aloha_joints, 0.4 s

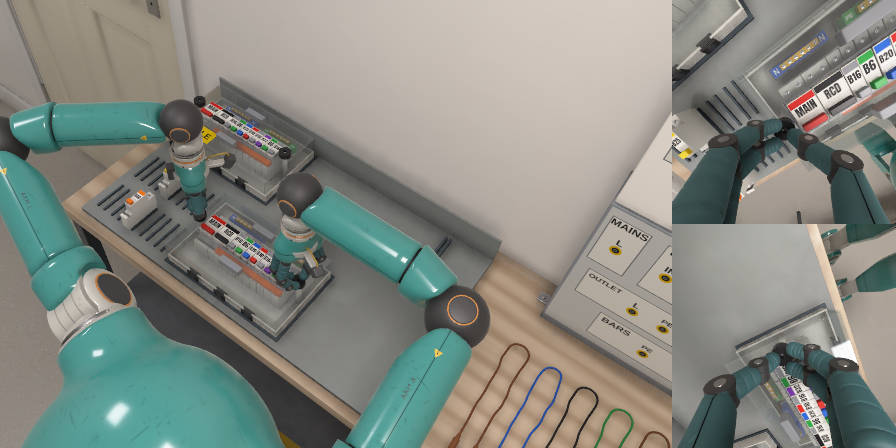R joints 129 28 -70 96 103 -96 -63, 395 93 112, -1 0 -100, -94 33 1, 6, tips 0 -13 146, 12 10 147, -12 9 146. L joints 70 109 -25 126 -68 93 -78, 380 343 110, 0 0 -100, -56 -83 0, 5, tips 0 12 146, 12 -10 146, -12 -9 146. Torso joints 355. Base. Camera -75 -328 1126, 48 35 -80, 65 -76 6
[1.229, 1.895, -0.434, 2.195, -1.182, 1.616, -1.360, 0.04, 0.000, 0.012, 0.146, 0.012, -0.010, 0.146, -0.012, -0.009, 0.146, 2.259, 0.491, -1.213, 1.673, 1.796, -1.673, -1.105, 0.04, 0.000, -0.013, 0.146, 0.012, 0.010, 0.147, -0.012, 0.009, 0.146, 0.355, 0.000, 0.000, 0.000]

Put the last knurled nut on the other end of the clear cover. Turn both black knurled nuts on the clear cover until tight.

[1.320, 1.887, -0.544, 2.207, -1.199, 1.606, -2.279, 0.02, 0.000, 0.008, 0.144, 0.012, -0.011, 0.148, -0.012, -0.012, 0.148, 2.306, 0.506, -1.291, 1.673, 1.831, -1.599, -0.176, 0.02, 0.000, -0.009, 0.145, 0.012, 0.011, 0.147, -0.012, 0.010, 0.148, 0.354, 0.000, 0.000, 0.000]
